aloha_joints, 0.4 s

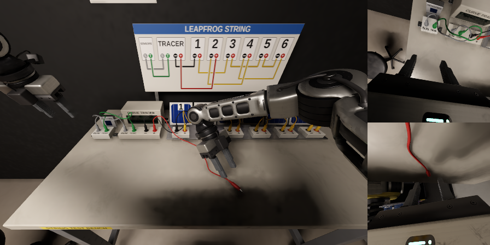R joints 97 12 -121 79 119 -106 18, 375 -147 58, -53 -47 -71, 66 -75 0, 45. L joints 122 70 -109 97 95 -87 25, 470 390 219, 26 0 -96, 0 -100 0, 59. Torso joints 432. Base. Head 0 37. Camera 127 0 439, 80 0 -60, 0 -100 0
[2.136, 1.229, -1.896, 1.691, 1.665, -1.515, 0.440, 0.54, 1.699, 0.208, -2.114, 1.372, 2.069, -1.843, 0.316, 0.41, 0.432, 0.000, 0.000, 0.000, 0.000, 0.644]

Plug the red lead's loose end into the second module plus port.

[2.134, 1.231, -1.896, 1.694, 1.663, -1.512, 0.440, 0.54, 1.671, 0.270, -2.167, 1.491, 2.026, -1.750, 0.353, 0.23, 0.433, 0.000, 0.000, 0.000, 0.000, 0.644]
